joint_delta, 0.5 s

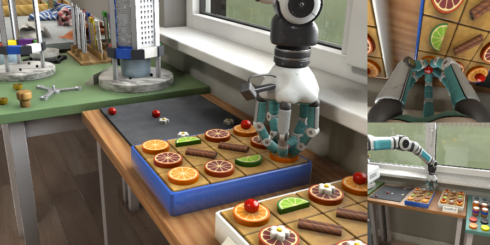R joints 27 84 43 0 54 -75, 688 -319 70, -1 1 -100, 67 74 0, 17, tips 0 -16 147, 16 -5 147, 9 13 147, -10 13 147, -16 -5 146. Torso joints 802. Base. Camera 212 -940 400, 38 85 -35, 91 -41 -1

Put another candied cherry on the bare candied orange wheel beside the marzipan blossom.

R500496508501491500509t500494500i505498500m503504500r497505500l495498500 B500500500
